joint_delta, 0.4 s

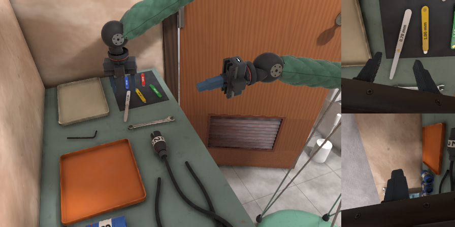R joints 17 9 -78 111 35 -20 68, 319 407 215, 2 100 -8, 10 -9 -99, 0. L joints 75 -16 114 101 112 66 71, 597 586 78, -1 0 -100, -27 -96 0, 60. Torso joints 887. Camera -216 677 612, 73 -24 -64, -34 -94 -3

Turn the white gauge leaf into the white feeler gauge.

R510496488497513509497500 L500498500494498498506500
